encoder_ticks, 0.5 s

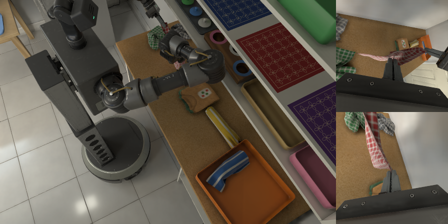R joints 109 26 -105 134 -69 -34 114, 514 -113 1116, 61 25 -75, 79 -22 57, 2. L joints 94 47 -96 112 -38 5 130, 552 119 1115, 24 -70 -67, -54 -67 51, 2. Torso joints 821. Base. Camera -63 -752 2175, 27 35 -90, 82 -57 2
3285,2340,848,3573,1260,1665,3344,2,3114,2580,955,3324,1616,2107,3527,2,821,0,0,2048

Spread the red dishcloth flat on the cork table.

3211,2356,839,3544,1292,1612,3276,0,3061,2568,945,3294,1639,2097,3487,0,821,0,0,2048
